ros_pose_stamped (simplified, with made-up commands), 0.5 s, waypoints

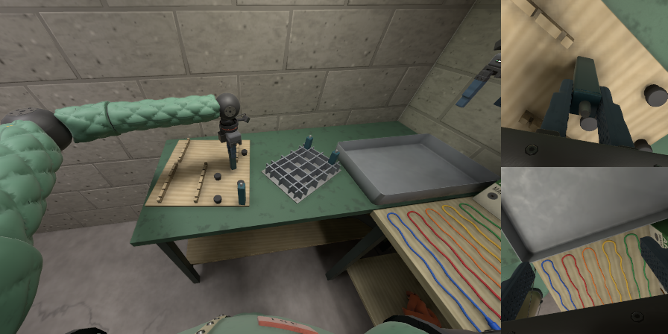R 624 -714 350, 0 0 -100, 0 -100 0, 110. L 715 57 99, 0 0 -100, -89 -45 0, 25. Base. Head -2 43. Camera 144 -7 567, 72 -2 -69, -3 -100 0
right_pose: {position: {x: 0.6240, y: -0.7141, z: 0.3501}, orientation: {x: -1.000, y: 0.000, z: 0.001, w: 0.001}}
right_gripper: {position: 0.1100}
left_pose: {position: {x: 0.7155, y: 0.0567, z: 0.0994}, orientation: {x: 0.853, y: -0.522, z: -0.003, w: 0.000}}
left_gripper: {position: 0.0249}
base: {forward: 0.0000, left: 0.0000, turn_left: 0.000}
head: {pan: -0.031, tilt: 0.759}

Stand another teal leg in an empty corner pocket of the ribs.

right_pose: {position: {x: 0.6242, y: -0.7140, z: 0.3500}, orientation: {x: -1.000, y: 0.000, z: 0.001, w: 0.000}}
left_pose: {position: {x: 0.7140, y: 0.0545, z: 0.1201}, orientation: {x: 0.853, y: -0.522, z: -0.003, w: 0.000}}
left_gripper: {position: 0.0000}
